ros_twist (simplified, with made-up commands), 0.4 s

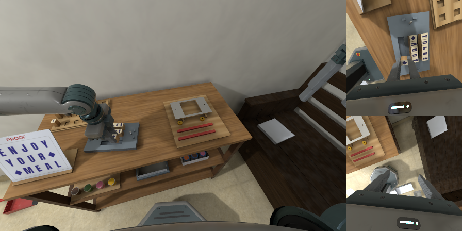R 388 -473 325, 0 0 -100, -30 -96 0, 102. L 456 244 74, 12 0 -99, 99 0 12, 23. Base. Camera 132 -6 585, 65 -4 -76, -6 -100 0

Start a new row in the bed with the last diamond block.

right_twist: {linear: {x: 0.000, y: 0.000, z: 0.000}, angular: {x: 0.00, y: 0.00, z: 0.00}}
right_gripper: {position: 0.102}
left_twist: {linear: {x: 0.001, y: -0.007, z: -0.007}, angular: {x: 0.00, y: 0.00, z: 0.00}}
left_gripper: {position: 0.015}
cmd_vel: {linear: {x: 0.000, y: 0.000}, angular: {z: 0.000}}
